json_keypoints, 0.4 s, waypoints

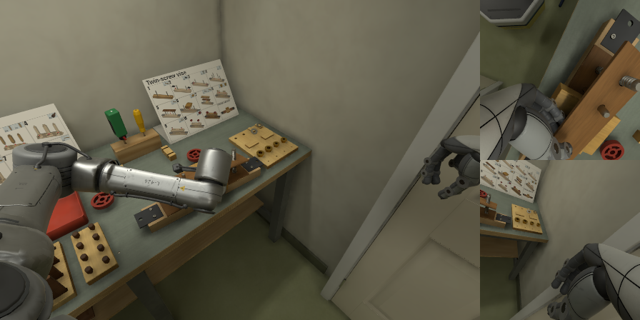R 574 -240 1120, 0 1 -100, 94 35 0, 21, tips 15 32 135, 25 69 136, 6 69 135, -11 44 71. L 607 315 934, 79 51 -34, 26 21 94, 20, tips 16 -32 134, 26 -69 135, 7 -69 135, -11 -44 71. Base. Head 20 41. Camera 134 29 1471, 70 26 -66, 34 -94 0
{"right": {"points": [574.7, -240.4, 1239.6, 555.2, -246.8, 1119.6, 593.5, -232.6, 1119.6], "thumb": [15.5, 32.1, 134.7], "index": [25.3, 69.1, 135.7], "middle": [6.5, 69.1, 135.3], "ring": [-10.7, 43.7, 71.2]}, "left": {"points": [511.6, 253.3, 974.0, 611.8, 318.9, 952.7, 601.2, 310.3, 914.6], "thumb": [15.5, -32.3, 134.2], "index": [25.7, -68.8, 135.5], "middle": [6.9, -69.1, 135.2], "ring": [-11.0, -43.5, 70.8]}, "base": [0.0, 0.0, 0.000], "head": [0.350, 0.719]}

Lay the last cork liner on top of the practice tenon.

{"right": {"points": [575.6, -239.0, 1240.2, 555.5, -246.5, 1120.3, 594.3, -232.1, 1120.1], "thumb": [15.5, 31.6, 134.5], "index": [26.2, 69.7, 135.3]}, "left": {"points": [503.0, 241.7, 976.0, 603.3, 307.3, 954.7, 592.7, 298.6, 916.5], "thumb": [15.4, -32.4, 134.2], "index": [25.7, -69.4, 135.6], "middle": [6.9, -69.6, 135.3], "ring": [-11.0, -43.7, 70.6]}, "base": [0.0, -0.1, -0.001], "head": [0.347, 0.719]}
